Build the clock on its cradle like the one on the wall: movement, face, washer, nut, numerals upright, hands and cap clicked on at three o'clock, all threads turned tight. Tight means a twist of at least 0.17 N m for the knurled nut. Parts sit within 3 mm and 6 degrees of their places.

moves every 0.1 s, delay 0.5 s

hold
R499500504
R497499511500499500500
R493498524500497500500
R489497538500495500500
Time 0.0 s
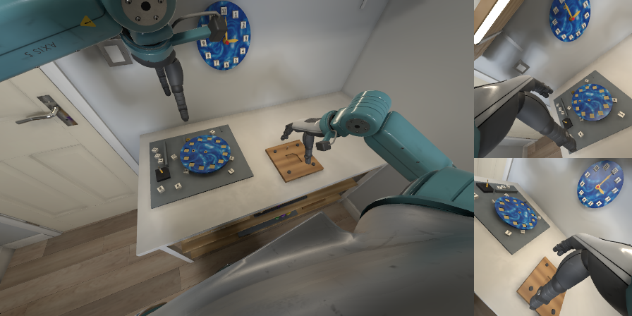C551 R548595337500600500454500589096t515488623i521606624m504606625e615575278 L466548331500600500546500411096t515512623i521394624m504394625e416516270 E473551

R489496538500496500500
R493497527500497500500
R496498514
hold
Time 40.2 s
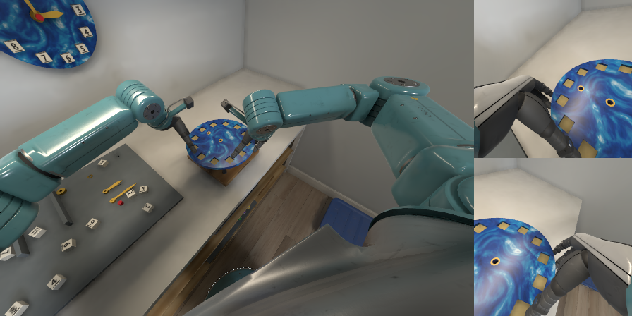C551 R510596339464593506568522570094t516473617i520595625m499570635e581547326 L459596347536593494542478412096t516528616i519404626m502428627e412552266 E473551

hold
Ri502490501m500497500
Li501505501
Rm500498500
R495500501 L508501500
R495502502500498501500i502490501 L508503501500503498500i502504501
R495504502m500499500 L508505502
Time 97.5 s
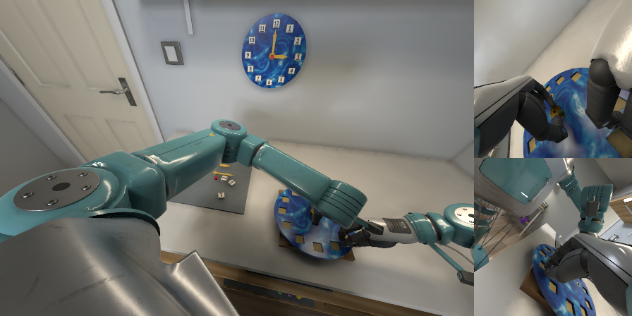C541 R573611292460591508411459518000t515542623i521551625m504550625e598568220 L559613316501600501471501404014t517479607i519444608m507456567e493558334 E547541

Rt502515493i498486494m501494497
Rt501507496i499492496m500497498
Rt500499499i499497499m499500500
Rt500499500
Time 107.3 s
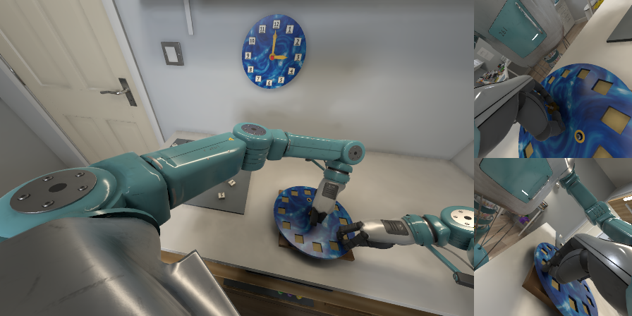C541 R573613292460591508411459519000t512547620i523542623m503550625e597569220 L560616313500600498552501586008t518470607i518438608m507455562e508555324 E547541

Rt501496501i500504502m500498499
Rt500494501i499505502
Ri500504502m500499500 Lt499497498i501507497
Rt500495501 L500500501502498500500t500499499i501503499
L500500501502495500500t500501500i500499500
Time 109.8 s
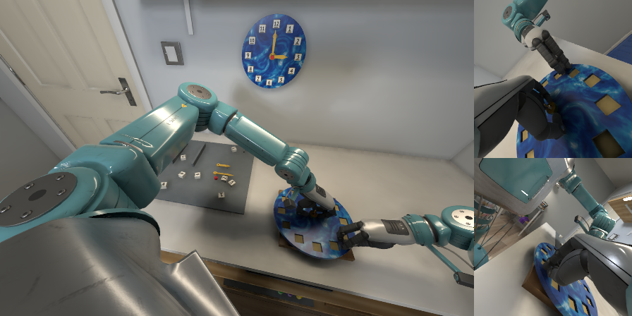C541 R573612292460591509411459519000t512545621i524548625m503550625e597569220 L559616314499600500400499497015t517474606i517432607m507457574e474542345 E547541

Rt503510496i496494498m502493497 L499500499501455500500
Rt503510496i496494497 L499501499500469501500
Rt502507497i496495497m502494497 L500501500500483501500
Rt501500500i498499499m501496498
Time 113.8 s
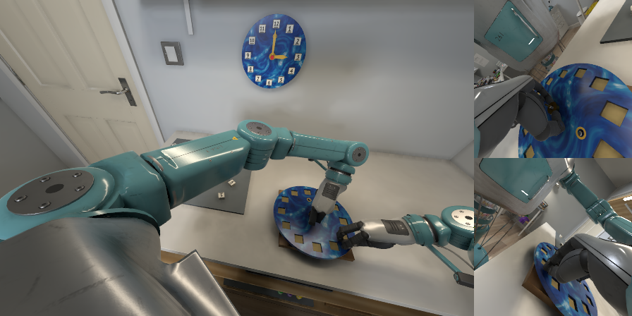C541 R573612292460591509411459519000t512546621i523547624m503551626e597569220 L560616313500600499553501585008t518470606i518437608m506455562e509553324 E547541

Rt500496501 L499500501501498500500t500498499i500502499
Ri501502501 L499500501501495500500t500501500i500499500
Rt501499500i500499500 L499500501501489500500
Rt502507498i499493498m500496498 L499500501502483500500t500502500i500498500
Rt503515494i497488494m501493496 L499501502502468500500t500502500i500498500
Rt503516494i497488494 L500501502501452500500t500504500i500496500e456500532
Ri496491496 L500501502500443500500
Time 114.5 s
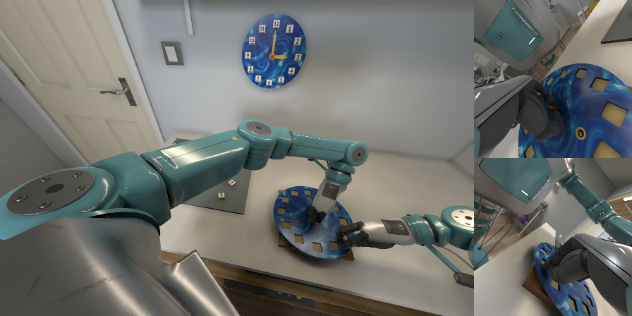C541 R573612292460591509411459519000t512545621i524550625m503551626e597569220 L560616313500600499550501586009t518470607i518437608m506455562e509553324 E547541

Ri497495498m501493497 L499500502500441500500t500503499e446494529
Rt503512495i496495497 L499500502500446499500t500500499m500501505
Rm501492496 L499500502500452499500m500501506e464482515
Rt504512495i496493496m502492496 L500500501500457499500i499500500m500499507
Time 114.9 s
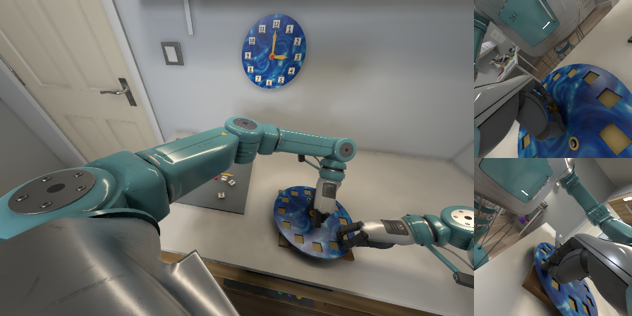C541 R573612292460591509411459519000t513549620i524543623m503551625e597569220 L560616314500600500508500600013t517473607i518434608m506455562e497553333 E547541

Rt503507497i498495498m502493497 L500499500500463499500m500500506
Rt502500500i499500500m501496498 L499500500499469500500m500500506e493477503
Rt500493502i500504502m500498500 L499500500499472500500
L499500500499473500500e500484500
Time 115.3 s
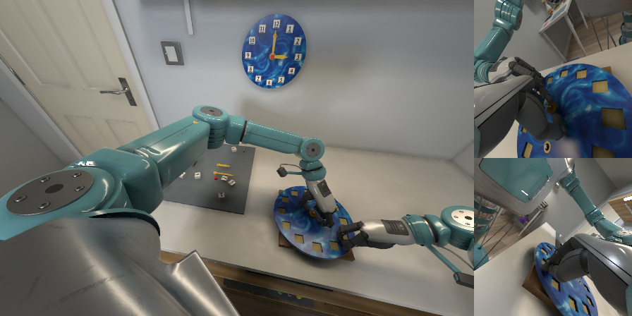C541 R573612292460591508411459519000t513550620i523544623m503551625e597569220 L560616314499600501434499576016t518475606i518432608m506457566e479549343 E547541

Ri501503501 L499500499500470500500
Rt500494501 L500500500500467500500
Ri501503501m500499500 L501500502500465499500
Rt500495501i502504502 L501500502500460500500
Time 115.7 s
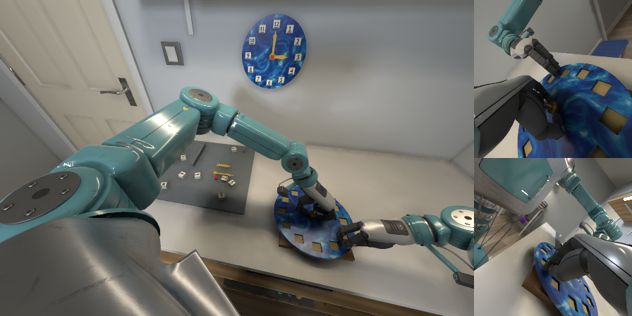C541 R573613292460591509411459519000t513548621i522547624m503552625e597569221 L559616314500600500405500531015t518475606i517432608m506456574e475539344 E547541

Rt500495501 L500500500500451500500e522517493
Rt499495501 L500500500500444500500
L500500500501442500500e542515482
L500500500501449500500
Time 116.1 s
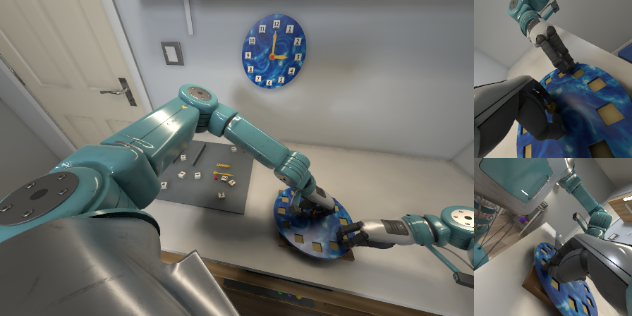C541 R573612292460591509411459519000t512546620i522546624m503551626e597569220 L559616315499600500401499483015t518475606i517432608m506456574e474542344 E547541

L500500499501461500500
Rt500501500i499498499m500498499 L499501499500476501500
Rt502509497i498492497m500495498 L500501500500490501500
Rt503516494i497488495m501493496 L500501500
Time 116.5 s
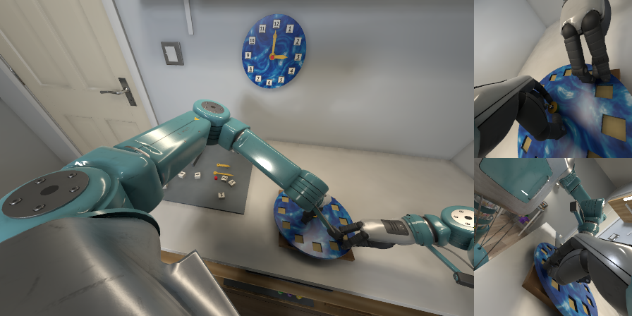C541 R573613292460591509411459519000t512544620i524550625m503551626e597569220 L559616315500600499436499423015t518475606i517432608m506456574e486550340 E547541

Ri497489495 L500500500500500500500
Rt503514495
Ri496495497 L500500500500501500500t500495501i501505500
Rm501492496 L500500500500504500500
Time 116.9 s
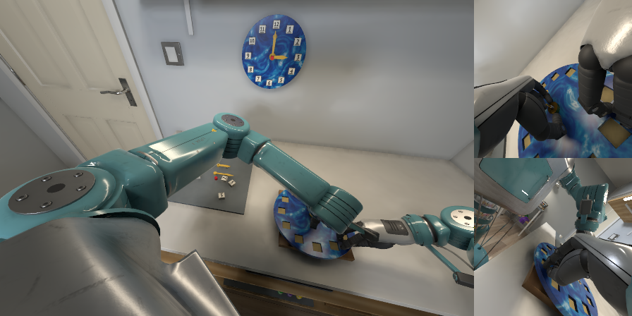C541 R573613292460591508411459519000t513545620i524548625m503551625e597569221 L559616314500600500471500404015t518475606i517432608m506456574e495554335 E547541

Rt503512495i496494497 L500501501500509500500t500496500i501505500e495494505
L501501501500515500500t500497500
Rt503505499i498496499m501494498 L501500501500527500500t500501499i500502499
Rt501497501i499501501m501497499 L501500500500543500500t500499499i501504498m500500498e468487517
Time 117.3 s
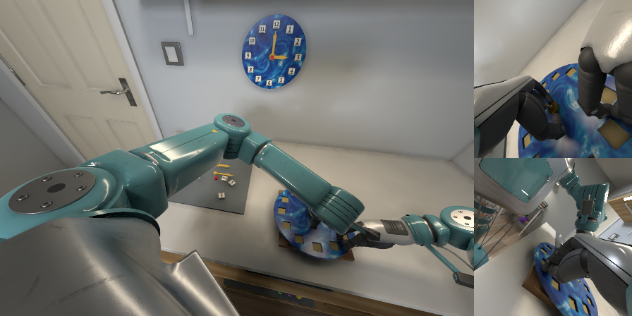C541 R573613292460591509411459519000t514549620i524544623m503552625e597569221 L559616314500600500470500405013t518473606i517434608m506456574e495554335 E547541

Rt501494502i500503501m501498500 L500501501500553500500t500496497i501506496m500500497
L500500500499558500500i501506497e460483515
Rt501495501i501502501 L500500500499554500500t500494498i501507497m500500497
Ri501503501 L500500499499544499500m500500497e485477505
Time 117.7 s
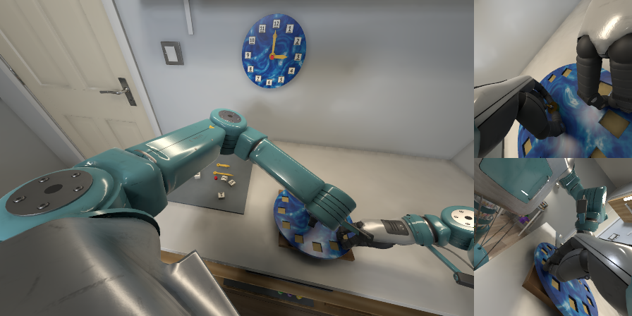C541 R573612292460591509411459519000t513549621i523546624m503552625e597569220 L559615314500600500441500419010t518471607i518436608m506456574e490551338 E547541

L500500499499538500500m500500497
Rt500496501i501503501m500499500 L500500499499534500500m500500497
Rt500496501 L500500500499530500500
L500500500500526500500m500500497e504499499
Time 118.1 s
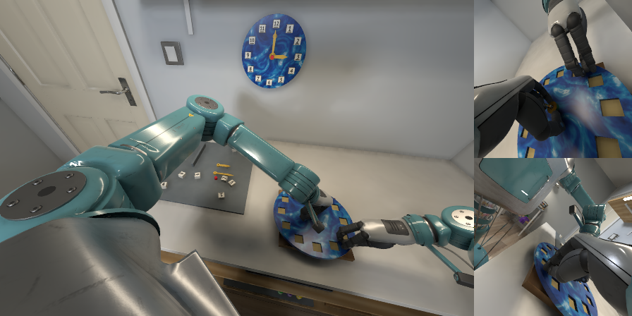C541 R573613292460591509411459519000t512547621i522546624m504552626e597569220 L559616315499600500403499477008t518470605i518437607m507456571e475544344 E547541

Rt500496501i501504501 L501500500500525500500e498520501
Ri502504501m500499500 L500500500499526500500t500496498i501508497m500500497e495533501
L500500500500532500500e500540498
Rt499496501m499500500 L500500499500541500500e512541493
